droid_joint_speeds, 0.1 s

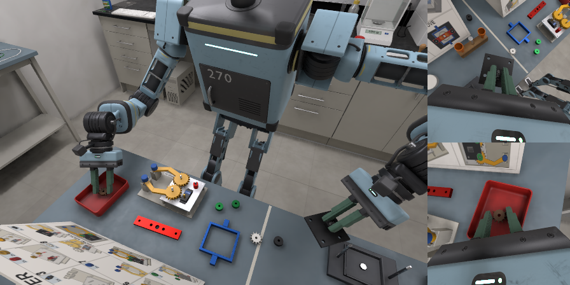R joints 40 23 -16 104 -145 77 -6, 568 -216 26, 56 31 -77, 49 -87 0, 32. L joints 78 95 -68 118 -71 47 -33, 425 397 155, 44 -46 -77, -73 -68 -1, 13. Torso joints 467. Base. Camera 750 276 618, -63 -34 -70, -48 88 1

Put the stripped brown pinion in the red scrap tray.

[-0.04, 0.01, 0.01, -0.01, 0.01, -0.05, -0.02, 1.00, 0.00, 0.00, 0.00, 0.01, -0.01, 0.00, 0.02, 1.00, 0.000, 0.000, 0.000, 0.00]
